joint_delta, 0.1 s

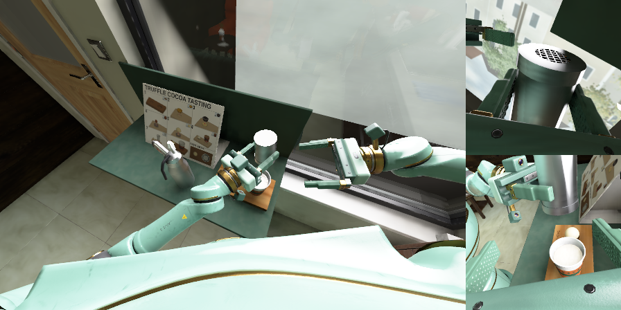R joints 61 94 -93 128 -28 42 -120, 297 -231 300, 22 92 -34, 97 -23 1, 110. L joints 13 14 -59 115 -13 -18 46, 355 -130 302, 56 -82 10, 82 55 -15, 59. Torso joints 495. Base. Head -6 55. Camera 97 -9 661, 57 -6 -82, -10 -99 0

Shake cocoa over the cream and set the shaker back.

R500500500500500501500500 L510496509535496505503487 B500500500
